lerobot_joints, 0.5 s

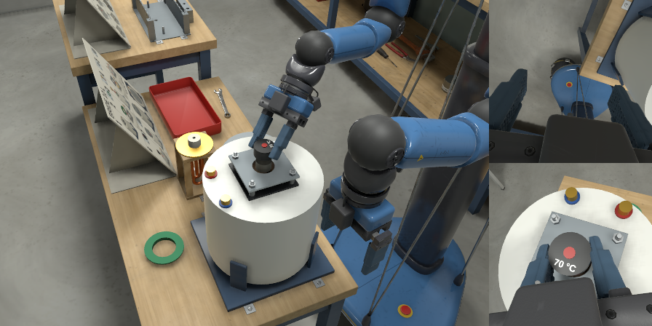R joints -18 -4 112 1 -64 -2, 534 -66 1039, 66 23 -72, 33 -94 0, 42. L joints 0 22 93 0 -115 0, 553 216 1052, 0 0 -100, 0 -100 0, 94. Torso joints 836. Base. Camera 956 526 1691, -38 -61 -69, -85 52 1
{"right_j1.pos": -17.7, "right_j2.pos": -4.4, "right_j3.pos": 112.5, "right_j4.pos": 1.5, "right_j5.pos": -63.9, "right_j6.pos": -1.6, "right_grip.pos": 45, "left_j1.pos": 0.1, "left_j2.pos": 21.7, "left_j3.pos": 93.0, "left_j4.pos": 0.0, "left_j5.pos": -114.7, "left_j6.pos": -0.1, "left_grip.pos": 100, "t1.pos": 836.4, "forward.pos": 0.0, "left.pos": 0.0, "turn_left.pos": 0.0}

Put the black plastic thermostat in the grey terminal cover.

{"right_j1.pos": -0.7, "right_j2.pos": -4.2, "right_j3.pos": 115.2, "right_j4.pos": 9.0, "right_j5.pos": -81.9, "right_j6.pos": -8.7, "right_grip.pos": 40, "left_j1.pos": 0.2, "left_j2.pos": 21.8, "left_j3.pos": 92.8, "left_j4.pos": 0.0, "left_j5.pos": -114.6, "left_j6.pos": -0.1, "left_grip.pos": 100, "t1.pos": 836.4, "forward.pos": 0.0, "left.pos": 0.0, "turn_left.pos": 0.0}
